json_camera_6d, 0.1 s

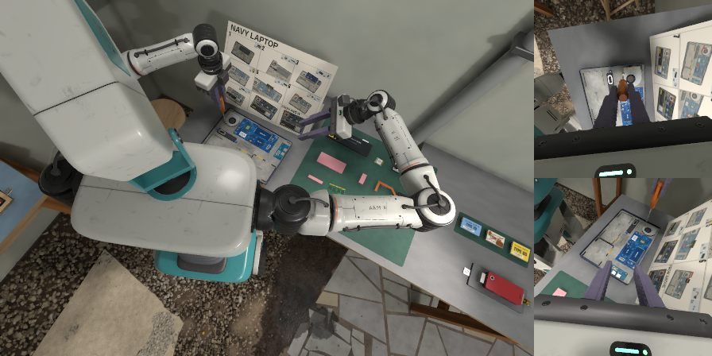R 121 -162 868, -72 14 68, 12 -94 33, 44. L -167 -275 914, -3 33 95, 48 -83 30, 20. Base. Camera 940, 3 -32 -95
{"right": {"position": [0.121, -0.162, 0.868], "rotation": [-0.681, -0.318, -0.659, 0.120, -0.937, 0.328], "gripper": 0.044}, "left": {"position": [-0.167, -0.275, 0.914], "rotation": [-0.877, -0.461, 0.133, 0.479, -0.826, 0.298], "gripper": 0.020}, "base": [0.000, 0.000, 0.000]}

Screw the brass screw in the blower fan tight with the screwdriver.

{"right": {"position": [0.121, -0.162, 0.868], "rotation": [-0.681, -0.318, -0.659, 0.120, -0.937, 0.328], "gripper": 0.044}, "left": {"position": [-0.166, -0.271, 0.920], "rotation": [-0.882, -0.454, 0.131, 0.471, -0.830, 0.299], "gripper": 0.010}, "base": [0.000, 0.000, 0.000]}
